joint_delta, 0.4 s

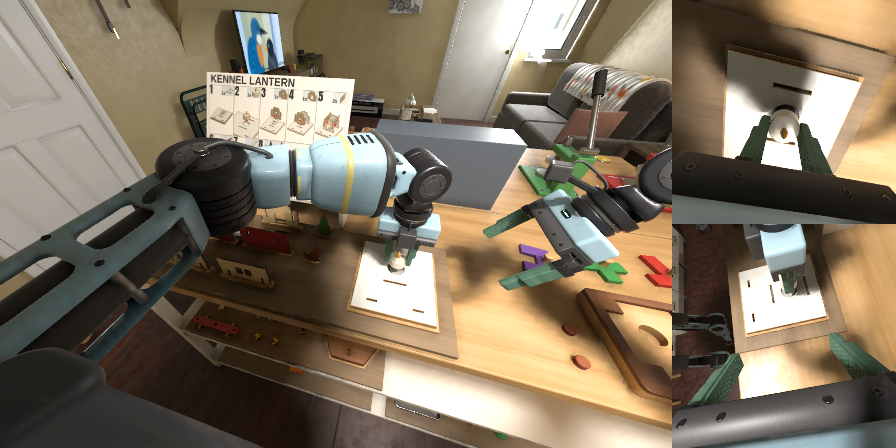R joints 120 53 -82 97 116 -74 -48, 538 -192 957, 0 57 -82, 100 0 0, 110. L joints 125 2 -99 67 98 -83 64, 563 -30 868, 0 0 -100, -1 -100 0, 35. Torso joints 355. Base. Head 15 42. Camera 213 22 1263, 72 19 -67, 26 -97 0

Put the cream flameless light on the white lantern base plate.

L495497498497496503502491 B500500500
